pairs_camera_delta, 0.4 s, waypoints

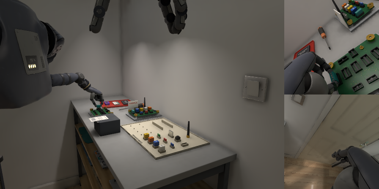R -10 -104 288, 0 98 22, 100 -2 6, 96, tips 15 -12 123, 21 106 124, 4 106 125, -13 107 122, -28 104 102. L -306 74 1326, 2 98 21, -90 11 -42, 6, tips 16 -37 121, 14 -71 124, 7 -45 63, -11 -43 56, -22 -42 51. Base. Camera 414, 0 -98 -21

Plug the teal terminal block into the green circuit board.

R: position x=+0 y=+0 z=+0 | L: position x=+1 y=+4 z=+1 rotation rx=-0.1 ry=+0.0 rz=+0.0 grip=-6 thumb thumb_x=+6 thumb_y=-37 thumb_z=-22 index index_x=+13 index_y=+57 index_z=-36 middle middle_x=+0 middle_y=+0 middle_z=+0 ring ring_x=+0 ring_y=+0 ring_z=+0 little little_x=+0 little_y=+0 little_z=+0 | base forward=+0 left=+0 turn_left=+0.0
